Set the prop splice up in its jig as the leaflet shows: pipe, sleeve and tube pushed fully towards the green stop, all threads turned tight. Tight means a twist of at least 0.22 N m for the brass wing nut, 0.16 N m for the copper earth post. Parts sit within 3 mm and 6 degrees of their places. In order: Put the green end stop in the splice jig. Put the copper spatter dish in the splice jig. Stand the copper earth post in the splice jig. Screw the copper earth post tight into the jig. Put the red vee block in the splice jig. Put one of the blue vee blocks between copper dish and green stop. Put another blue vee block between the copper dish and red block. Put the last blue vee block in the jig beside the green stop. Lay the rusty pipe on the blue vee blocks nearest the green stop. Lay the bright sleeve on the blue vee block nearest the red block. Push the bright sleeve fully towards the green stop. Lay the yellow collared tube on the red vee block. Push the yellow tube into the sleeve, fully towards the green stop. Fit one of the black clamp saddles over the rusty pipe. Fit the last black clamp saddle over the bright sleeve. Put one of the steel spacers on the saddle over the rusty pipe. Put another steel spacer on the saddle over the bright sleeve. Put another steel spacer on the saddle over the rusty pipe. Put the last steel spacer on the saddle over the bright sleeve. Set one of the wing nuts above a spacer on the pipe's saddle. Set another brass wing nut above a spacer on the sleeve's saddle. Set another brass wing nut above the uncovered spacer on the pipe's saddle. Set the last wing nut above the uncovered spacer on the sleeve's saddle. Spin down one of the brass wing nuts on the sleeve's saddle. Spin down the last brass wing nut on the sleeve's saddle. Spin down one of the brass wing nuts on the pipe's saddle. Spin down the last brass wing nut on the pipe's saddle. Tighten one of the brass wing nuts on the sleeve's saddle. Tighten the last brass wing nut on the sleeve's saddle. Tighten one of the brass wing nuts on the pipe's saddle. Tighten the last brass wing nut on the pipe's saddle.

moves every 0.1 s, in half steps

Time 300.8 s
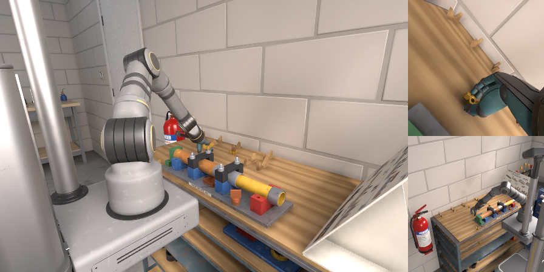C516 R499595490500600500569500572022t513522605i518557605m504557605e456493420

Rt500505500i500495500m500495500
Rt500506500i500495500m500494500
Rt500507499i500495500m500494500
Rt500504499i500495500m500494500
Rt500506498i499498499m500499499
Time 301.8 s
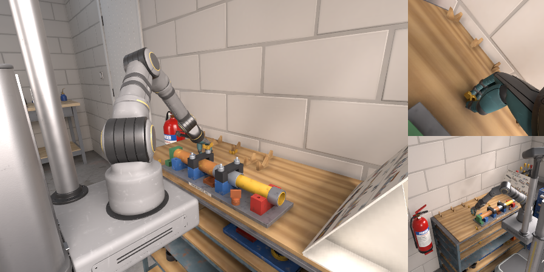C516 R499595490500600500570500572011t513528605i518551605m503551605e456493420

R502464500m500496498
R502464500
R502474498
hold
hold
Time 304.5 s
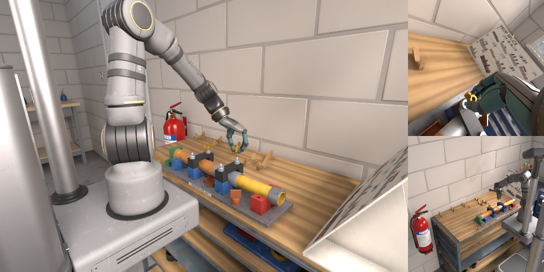C516 R527563424499600503588502453010t512528604i518551605m504551605e462471383

R501520486
hold
hold
hold
R500502500498500496500
R500502500496500494500
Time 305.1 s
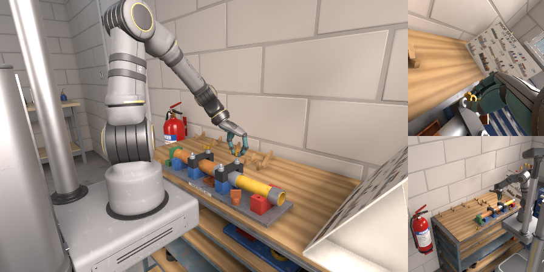C516 R527565423500600502587501451010t512528604i518551605m504551605e462471385

R500502500496500494500
hold
hold
hold
R502498500498500498500
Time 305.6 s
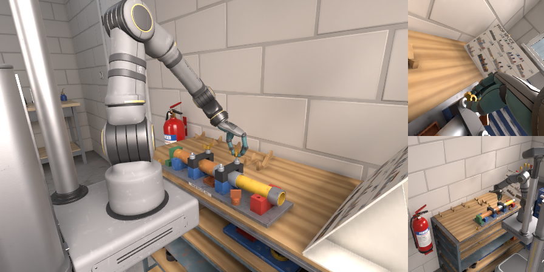C516 R527565423503600501587498451010t512528604i518551605m504551605e461471386

hold
R502500500
R502504500
R502506498
R502508498
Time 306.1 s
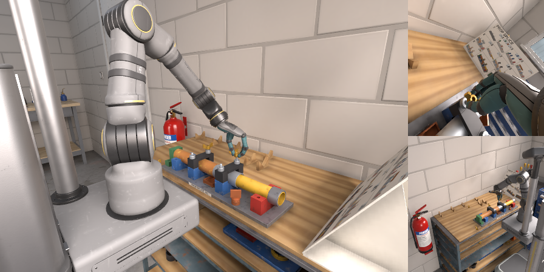C516 R527566423504600500587496451010t512528604i518551605m504551605e461471387

R502508498
R500510500
R500510500
R502508500500502500500
R502506500500514500500
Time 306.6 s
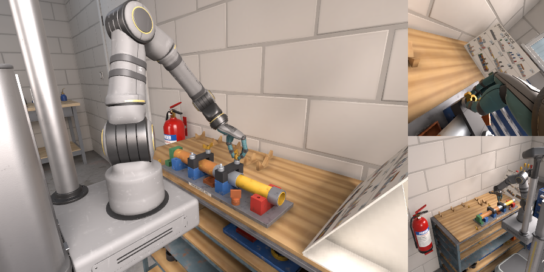C516 R527568423504600500587496451011t512528604i518551605m504551605e461472389

R502502498500532500500t503513496i499490496
R502502498500556500500
R502502500500576500500
R502502500500586500500
R502502500500588500500
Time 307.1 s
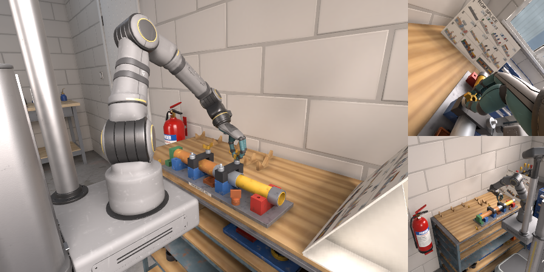C516 R527568423504600498557496418010t512528605i518551605m504551605e460476399

R502502500500576500500
R502502500500558500500
R500500500500534500500
R500500500500516500500
hold
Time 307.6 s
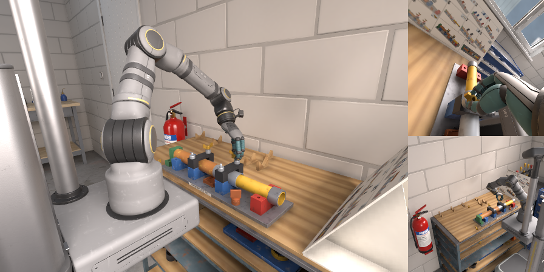C516 R527568423503600497527496404010t512528605i518551605m504551605e463482408

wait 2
Rt501507498i500495498m500498499
Rt499500500i500499500m500499500
Rt500499500i500501500m500501500
Rt500498500i500501500m500502500
Rt500498500i500502500m500502500
Rt500497500i500503500m500503500
R502500500t501495500i499505500m500505500
